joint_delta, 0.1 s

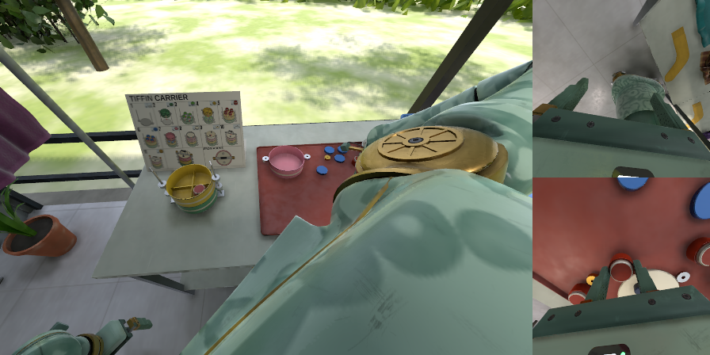R joints 64 117 -113 110 98 -42 -16, 116 -586 846, 0 1 -100, 30 -95 -1, 43. L joints 2 5 -8 112 56 -136 61, 343 217 769, 0 0 -100, 0 -100 0, 110. Torso joints 355. Base. Head -50 52. Camera 109 -58 1385, 40 -47 -78, -76 -65 0

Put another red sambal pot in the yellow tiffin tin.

R497514553536509441547496 L501500500498500500500500
